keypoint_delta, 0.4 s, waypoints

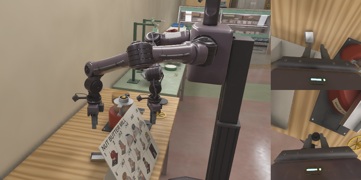R 123 678 1232, 0 100 0, -23 0 97, 27. L -180 606 1046, 0 100 0, 1 0 100, 30. Base. Camera 780, 1 37 93, 100 -3 0

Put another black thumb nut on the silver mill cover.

R437421512505500532497499468 L501500501498500499498500499 B501500500
